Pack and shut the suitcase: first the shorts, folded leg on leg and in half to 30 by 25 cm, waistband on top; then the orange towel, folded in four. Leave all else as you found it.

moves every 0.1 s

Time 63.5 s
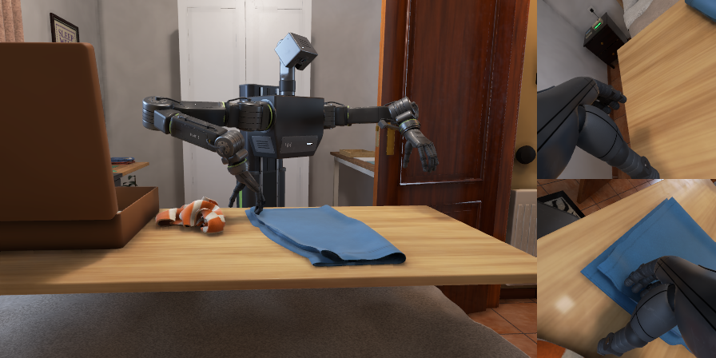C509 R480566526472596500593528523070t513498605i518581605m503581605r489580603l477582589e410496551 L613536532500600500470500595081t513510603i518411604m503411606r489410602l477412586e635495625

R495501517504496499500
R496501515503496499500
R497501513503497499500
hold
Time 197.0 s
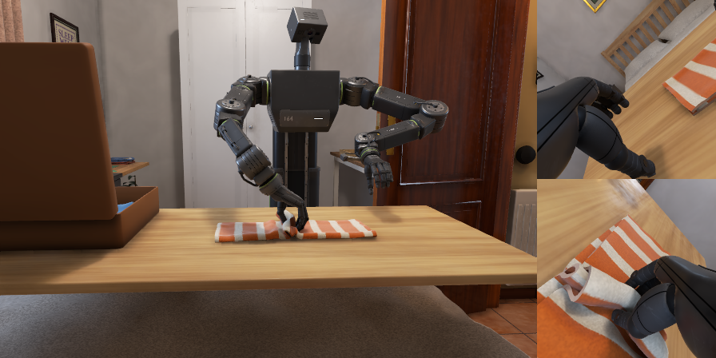C509 R514570485502600500600498508008t515530603i521550605m503551604r489551603l477550592e468499544 L580551522502591458497542591069t512502604i518420605m503420605r489420603l476419589e647498585

Rt503532481i495481491m501489495r500495499l500497500
Rt503533481m501488496
Ri494481491r501495499
Ri494480491l500499500
Rm500488495l500498500
Rt503534480i494479491r500495499
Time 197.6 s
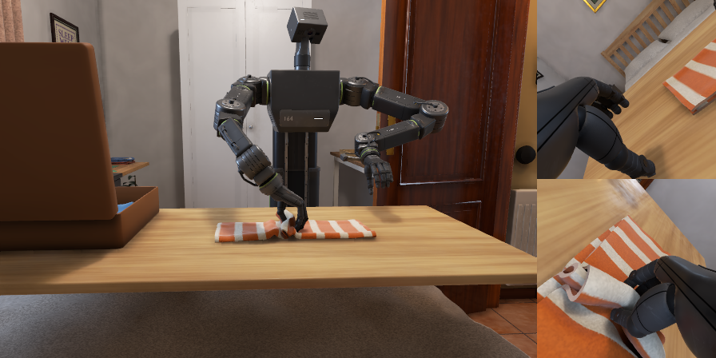C509 R514570485502600500600498508007t515530603i522550605m504550605r489548603l476547592e468499544 L580551522502591458497542591069t512502604i518420605m503420605r489420603l476419589e647498585

Rm500487495
hold
Rt504535480i498477490r501495499l500499500
Ri498477489
R498503500m501487494l501498500
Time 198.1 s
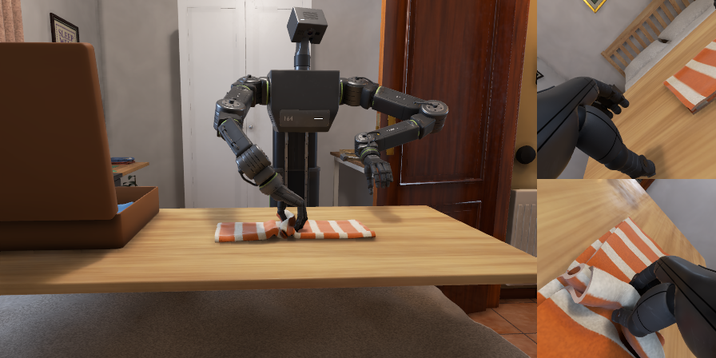C509 R514570485502600500600498508007t514530603i518550606m503549605r489547604l476545592e468499544 L580551522502591458497542591069t512502604i518420605m503420605r489420603l476419589e647498585

R499499501t505536479i499476489r501491496
R499494501
R499488501m502487494
R499483501t505537478m502487494l500499500
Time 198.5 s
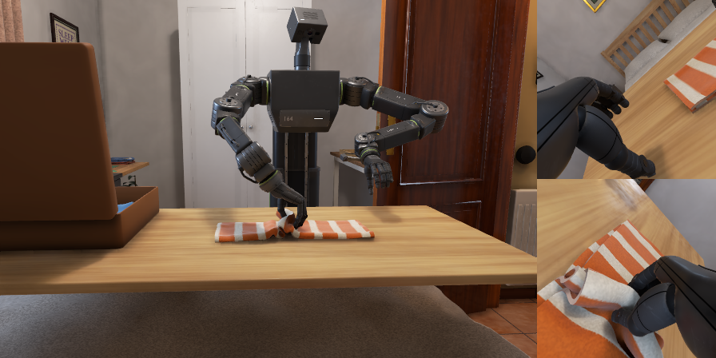C509 R514567485502600500600498508007t513530604i517550606m502549605r488544603l477544592e466497544 L580551522502591458497542591069t512502604i518420605m503420605r489420603l476419589e647498585

R499480502i499475488r502493497
R500478502
R500477501m502487494l500499500
R501475501e491481498
